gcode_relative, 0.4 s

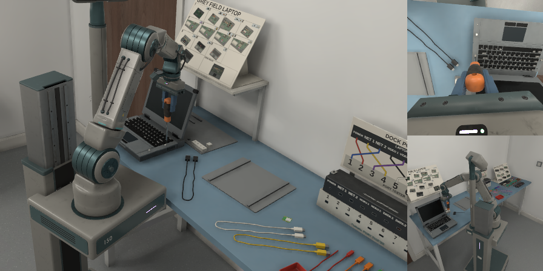R -57 497 211, -1 -4 -100, -100 9 1, 31. Base. Camera 963 -824 1013, -47 74 -48, 82 57 8

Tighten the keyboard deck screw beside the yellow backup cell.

G91 G1 X-4.0 Y-2.4 Z-0.3 A0.2 B0.0 C50.1 S21.7
